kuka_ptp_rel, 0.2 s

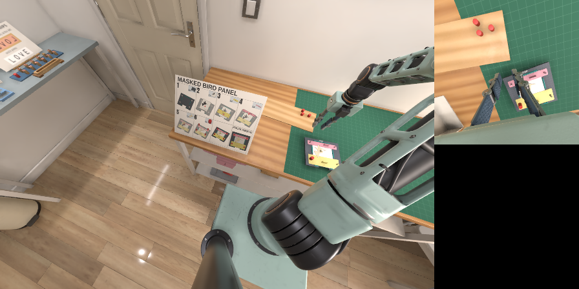R joints 34 43 21 92 -18 45 -6, 556 -179 926, 6 0 -100, -1 -100 -1, 30. Torso joints 398. Base. Head 20 62. Camera -20 157 1515, 44 16 -88, 34 -94 0

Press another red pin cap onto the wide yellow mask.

PTP_REL {A1 -3.66, A2 5.96, A3 -0.50, A4 -11.44, A5 0.00, A6 3.94, A7 0.47}
